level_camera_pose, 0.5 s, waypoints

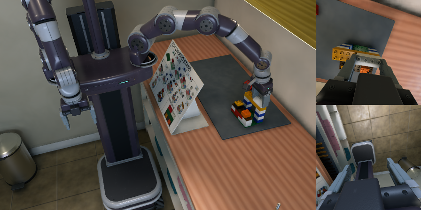R -346 751 766, 0 100 0, -96 0 -27, 94. L 419 843 958, 14 99 4, 34 -2 -94, 62. Base. Camera 975, -4 66 75, 100 6 0
R414688441500600500404500473094 L605711489514599504534498406062 B500500500

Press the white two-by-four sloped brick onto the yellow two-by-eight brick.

L605711489513599503533499406052
